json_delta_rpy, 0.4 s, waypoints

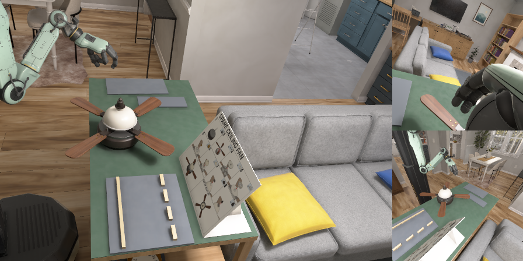R 482 126 283, 31 3 -95, 79 -56 24, 59, tips 19 17 149, 31 95 149, 9 96 150, -13 48 79. Base. Camera 172 -1248 1014, 43 68 -60, 89 -42 16

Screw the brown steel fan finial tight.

{"done": true}
